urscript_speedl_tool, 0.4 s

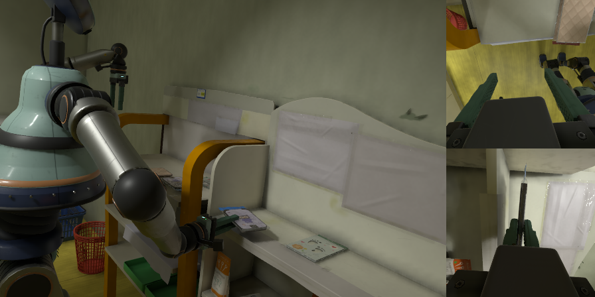R 75 380 927, 67 -2 74, 1 -100 -3, 10. L -446 136 1455, 0 100 0, 63 0 -78, 80. Camera 1321, 2 18 98, 99 -11 0

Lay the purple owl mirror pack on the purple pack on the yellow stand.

speedl(in_tool([-0.032, 0.223, 0.067, -0.20, -0.18, 0.21]), a=5) # right
rq_move(233) # right
speedl(in_tool([0.000, 0.000, 0.000, 0.00, 0.00, 0.00]), a=5) # left
rq_move(0) # left
